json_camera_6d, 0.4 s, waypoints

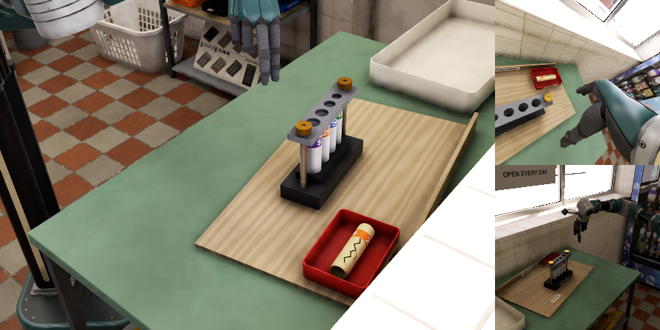R 30 -174 972, 4 79 61, 9 61 -79, 96, tips 15 -12 123, 23 101 126, 6 106 126, -10 40 66, -21 39 59. Base. Camera 748, -5 -79 -61
{"arm": {"position": [0.030, -0.174, 0.972], "rotation": [0.995, -0.091, 0.049, 0.094, 0.606, -0.790], "gripper": 0.096, "thumb": [0.015, -0.012, 0.123], "index": [0.023, 0.101, 0.126], "middle": [0.006, 0.106, 0.126], "ring": [-0.010, 0.040, 0.066], "little": [-0.021, 0.039, 0.059]}, "base": [0.000, 0.000, 0.000]}

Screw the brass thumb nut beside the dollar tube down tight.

{"done": true}
